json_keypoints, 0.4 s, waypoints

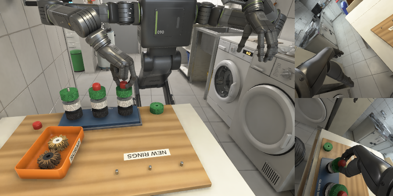R 446 -274 166, 0 0 -100, 45 89 -1, 20, tips 14 29 124, 24 64 125, 6 64 125, -10 40 60, -21 40 54. L 481 183 259, 0 0 -100, -100 0 0, 96, tips 15 12 123, 21 -106 124, 4 -106 125, -13 -107 122, -28 -104 102. Base. Camera 1007 -305 421, -85 18 -49, 20 98 1
{"right": {"points": [446.7, -273.3, 286.4, 437.2, -291.7, 166.5, 455.3, -256.0, 166.3], "thumb": [14.3, 29.2, 124.1], "index": [24.1, 64.3, 125.3], "middle": [5.9, 64.1, 124.9], "ring": [-9.6, 40.0, 59.7], "little": [-21.2, 39.8, 54.2]}, "left": {"points": [481.0, 183.3, 379.3, 422.8, 183.5, 259.4, 538.8, 183.5, 259.3], "thumb": [15.1, 12.0, 123.1], "index": [21.1, -105.7, 124.2], "middle": [4.0, -106.2, 125.3], "ring": [-12.5, -106.9, 121.5], "little": [-28.1, -104.4, 102.2]}, "base": [0.0, 0.0, 0.000]}

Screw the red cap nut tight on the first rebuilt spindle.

{"right": {"points": [446.4, -272.1, 286.2, 435.0, -278.3, 166.2, 457.7, -267.8, 166.2], "thumb": [17.0, 44.2, 120.0], "index": [22.5, 55.2, 123.1], "middle": [5.9, 57.5, 122.9], "ring": [-9.6, 41.0, 56.7], "little": [-21.3, 41.0, 51.6]}, "left": {"points": [481.1, 183.3, 379.2, 423.0, 183.4, 259.3, 539.0, 183.4, 259.2]}, "base": [0.1, 0.0, 0.000]}
